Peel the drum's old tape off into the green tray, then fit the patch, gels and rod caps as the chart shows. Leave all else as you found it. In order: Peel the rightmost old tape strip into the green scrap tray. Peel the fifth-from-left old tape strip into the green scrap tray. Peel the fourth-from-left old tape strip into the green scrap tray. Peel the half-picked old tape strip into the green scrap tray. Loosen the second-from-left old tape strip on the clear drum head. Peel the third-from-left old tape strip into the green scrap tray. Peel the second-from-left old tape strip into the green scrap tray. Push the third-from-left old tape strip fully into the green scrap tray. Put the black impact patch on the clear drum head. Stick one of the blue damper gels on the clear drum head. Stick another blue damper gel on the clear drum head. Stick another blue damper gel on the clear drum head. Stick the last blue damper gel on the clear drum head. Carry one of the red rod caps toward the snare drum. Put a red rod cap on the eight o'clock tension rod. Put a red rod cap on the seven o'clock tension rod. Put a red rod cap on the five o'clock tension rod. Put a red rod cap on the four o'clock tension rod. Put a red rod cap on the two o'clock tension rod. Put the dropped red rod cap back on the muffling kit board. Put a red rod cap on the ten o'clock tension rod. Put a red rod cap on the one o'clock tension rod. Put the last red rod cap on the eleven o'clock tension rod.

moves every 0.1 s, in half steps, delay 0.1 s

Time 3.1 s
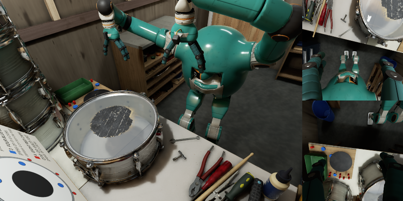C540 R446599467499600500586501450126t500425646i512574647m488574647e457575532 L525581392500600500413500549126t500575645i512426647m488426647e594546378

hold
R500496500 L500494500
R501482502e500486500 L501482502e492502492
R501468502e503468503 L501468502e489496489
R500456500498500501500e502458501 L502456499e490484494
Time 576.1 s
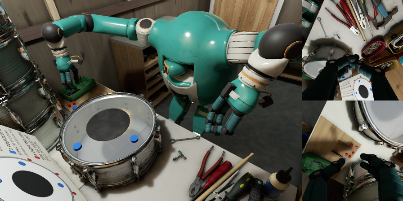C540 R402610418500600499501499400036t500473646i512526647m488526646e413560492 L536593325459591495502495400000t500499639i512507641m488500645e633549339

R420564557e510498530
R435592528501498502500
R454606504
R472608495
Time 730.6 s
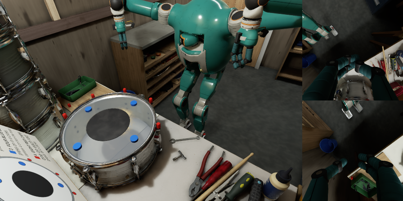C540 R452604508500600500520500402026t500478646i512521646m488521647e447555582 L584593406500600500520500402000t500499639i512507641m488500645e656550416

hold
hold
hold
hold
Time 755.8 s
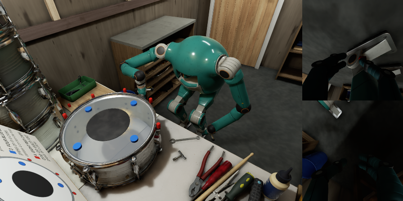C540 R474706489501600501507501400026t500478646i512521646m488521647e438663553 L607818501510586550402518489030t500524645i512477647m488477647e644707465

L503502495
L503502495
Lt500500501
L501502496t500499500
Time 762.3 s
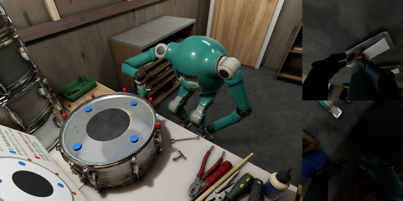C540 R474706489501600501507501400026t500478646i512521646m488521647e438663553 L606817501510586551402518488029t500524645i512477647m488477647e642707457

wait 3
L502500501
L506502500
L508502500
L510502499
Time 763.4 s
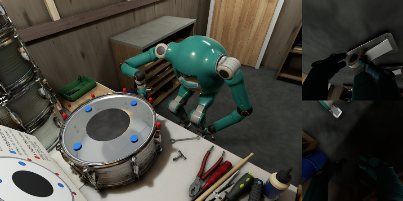C540 R474706489501600501507501400026t500478646i512521646m488521647e438663553 L609818501510586551402518488029t500524645i512477647m488477647e643706457

L508502500
L508502500
L508502500
L510502499
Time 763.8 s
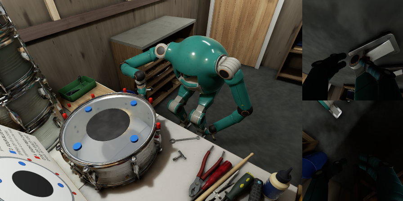C540 R474706489501600501507501400026t500478646i512521646m488521647e438663553 L611818501510586551402518488030t500525645i512477647m488477647e643706458

L508502500
L508502500
L508504500
L508504500
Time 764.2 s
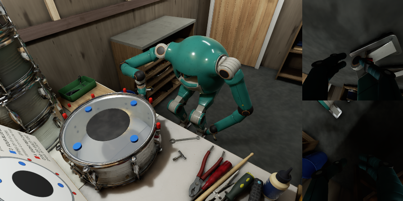C540 R474706489501600501507501400026t500478646i512521646m488521647e438663553 L613819501510586550402518488030t500525645i512477647m488477647e644705458

L508502500
L508500500
L508502500
L508502500
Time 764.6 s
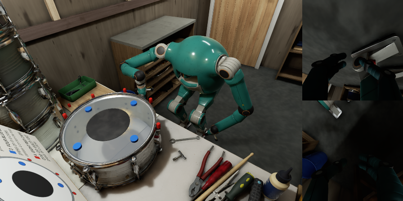C540 R474706489501600501507501400026t500478646i512521646m488521647e438663553 L614819501510586550402518488030t500525645i512477647m488477647e645705458

L508502500
L506502500e506500513
L504502501e509500526
L502500501e509500533
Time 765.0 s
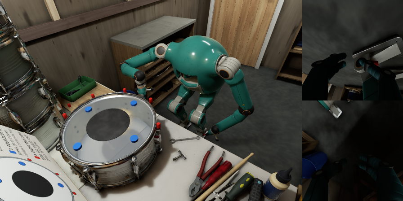C540 R474706489501600501507501400026t500478646i512521646m488521647e438663553 L616820501510586550402518488030t500525645i512477647m488477647e645705459

L502500501e508500529
L502500501e507500525
L504500501
L506502500e503498512
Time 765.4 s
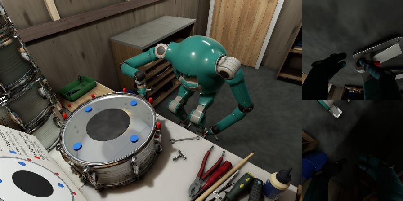C540 R474706489501600501507501400026t500478646i512521646m488521647e438663553 L616820501509586550402518488030t500525645i512477647m488477647e647705465

L504502501e503500524
L502500501502500499500e503500534
L504500501
hold
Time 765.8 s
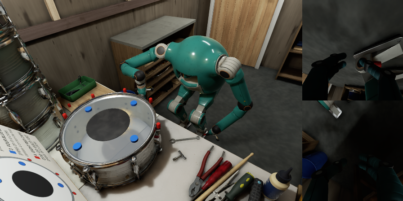C540 R474706489501600501507501400026t500478646i512521646m488521647e438663553 L617820501509586551402518488030t500525645i512477647m488477647e648705470

hold
hold
L493490496
L485480492
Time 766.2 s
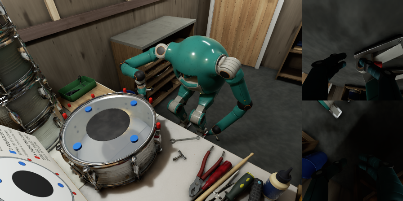C540 R474706489501600501507501400026t500478646i512521646m488521647e438663553 L617820501510586551402518489030t500525645i512477647m488477647e648705470

L476480490
L467488493
L459494493
L457498493
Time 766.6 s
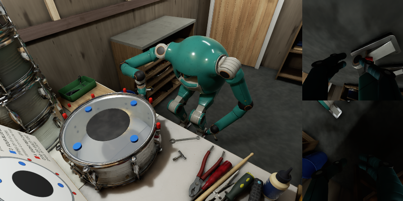C540 R474706489501600501507501400026t500478646i512521646m488521647e438663553 L611816499510586551402518489030t500525645i512477647m488477647e649704469

L459502493
L464504496
L475508501
L487512506
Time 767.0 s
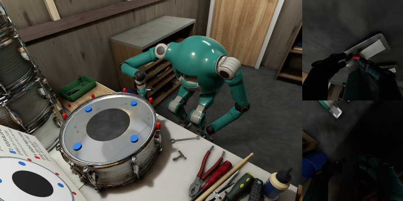C540 R474706489501600501507501400026t500478646i512521646m488521647e438663553 L603817498510586551402518489030t500525645i512477647m488477647e643707468

L493514506
L496512507
L498508507
hold
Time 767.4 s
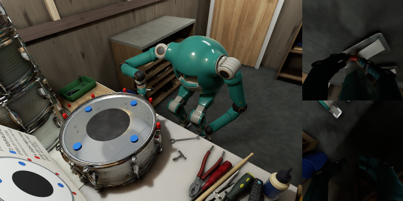C540 R474706489501600501507501400026t500478646i512521646m488521647e438663553 L601820500510586551402518489030t500525645i512477647m488477647e640709469

hold
hold
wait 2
L502500501
L505502503
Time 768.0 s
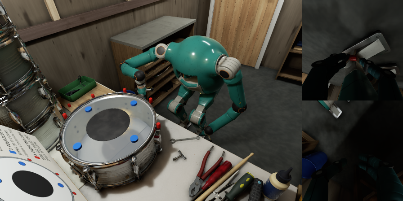C540 R474706489501600501507501400026t500478646i512521646m488521647e438663553 L601820500510586551402518489030t500525645i512477647m488477647e640709469

L507502504
L509500504
L509498504
L509500504
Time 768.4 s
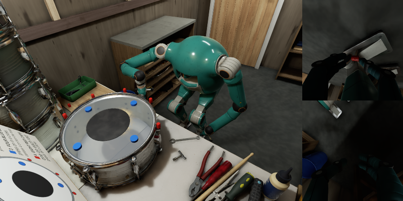C540 R474706489501600501507501400026t500478646i512521646m488521647e438663553 L603820501510586551402518489030t500525645i512477647m488477647e641709470

L509500504
L512500505
L510500506
L509500504
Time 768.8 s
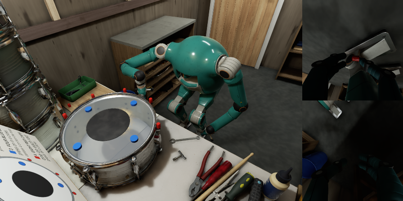C540 R474706489501600501507501400026t500478646i512521646m488521647e438663553 L605820501510586551402518489030t500525645i512477647m488477647e642708470

L509500504
L510500506
L510500506
L510500506
